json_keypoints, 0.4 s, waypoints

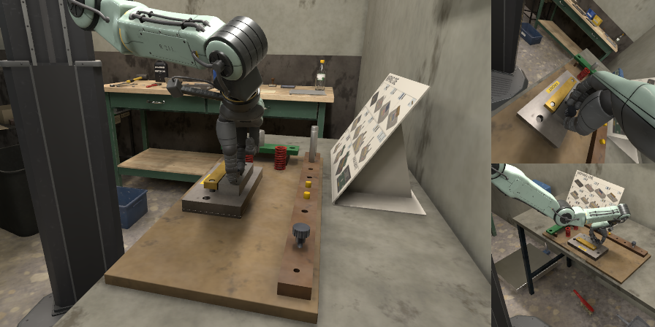R 496 340 94, 0 1 -100, -88 48 0, 28, tips 19 32 149, 31 79 150, 8 80 150, -13 48 79. Base. Camera 1065 107 321, -86 39 -33, 41 91 2
{"arm": {"points": [496.3, 338.9, 214.3, 517.4, 328.5, 94.2, 475.5, 351.4, 94.3], "thumb": [19.4, 32.4, 148.6], "index": [31.1, 78.8, 150.4], "middle": [8.3, 79.6, 150.2], "ring": [-13.3, 48.3, 79.4]}, "base": [0.0, 0.0, 0.000]}

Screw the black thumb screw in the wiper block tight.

{"arm": {"points": [496.0, 340.1, 214.8, 507.1, 335.8, 94.8, 484.2, 343.4, 94.8], "thumb": [19.5, 38.4, 148.6], "index": [31.2, 73.3, 149.5], "middle": [8.3, 69.8, 149.2], "ring": [-13.2, 48.3, 79.5]}, "base": [0.1, 0.0, 0.000]}
